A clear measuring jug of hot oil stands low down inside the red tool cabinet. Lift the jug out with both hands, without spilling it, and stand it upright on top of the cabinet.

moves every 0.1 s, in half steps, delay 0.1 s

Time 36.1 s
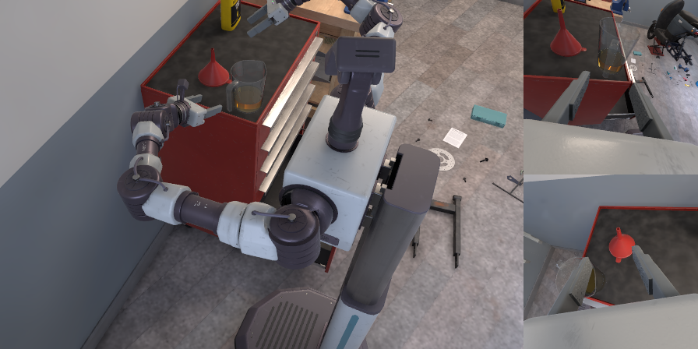C551 R500728589424565498499502600068e598694548 L474750522552541575582500443068e446712404

hold
hold
hold
R503498493
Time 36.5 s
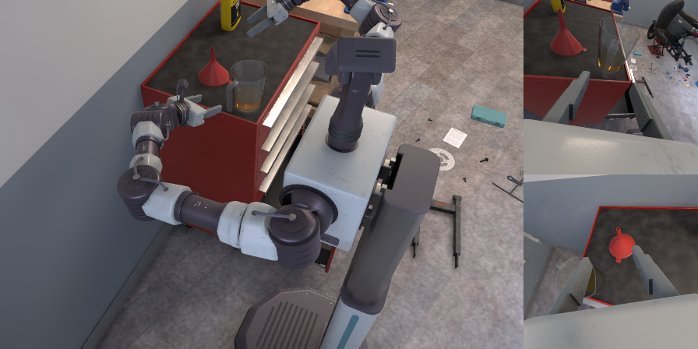C551 R500728589424565498499502600068e598694548 L474750522552541575582500443068e446712404

L504498495
hold
hold
hold
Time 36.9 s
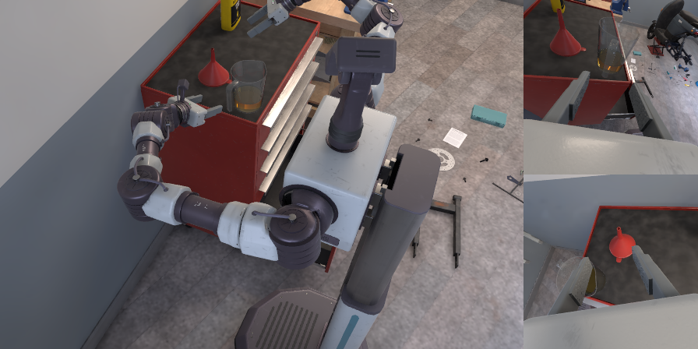C551 R500728588424565498499502600068e599694548 L474750521552541575582500443068e446712404

hold
hold
R502498494
hold
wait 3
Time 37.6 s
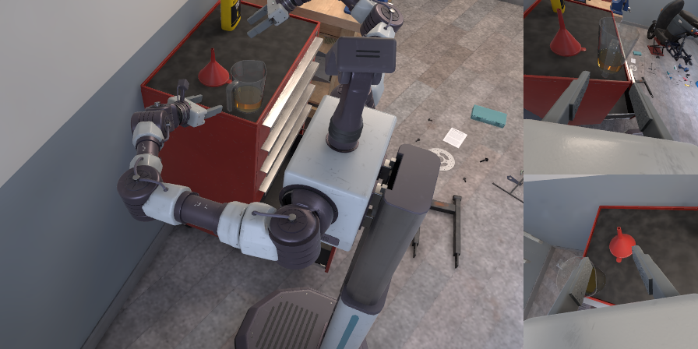C551 R500728588424565498499502600068e599694548 L474750521552541575582500443068e446712404

hold
hold
hold
hold
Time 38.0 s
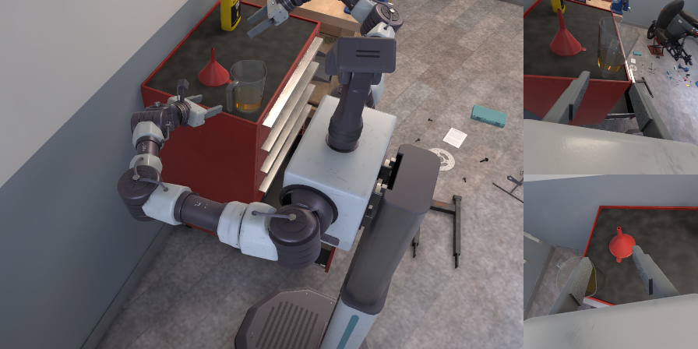C551 R500728588424565498499502600068e599694548 L474750521552541575582500443068e446712404

hold
hold
hold
hold
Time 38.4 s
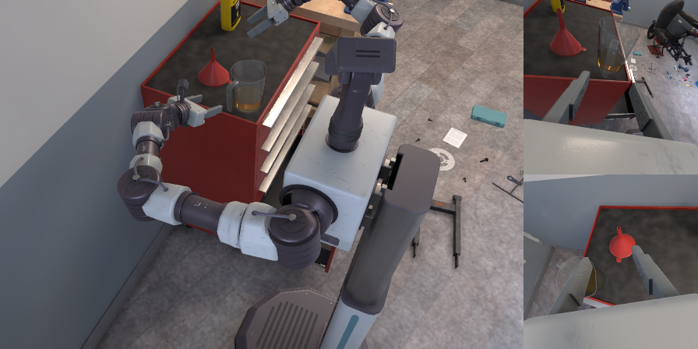C551 R500728588424565498499502600068e599694548 L474750521552541575582500443068e446712404

done
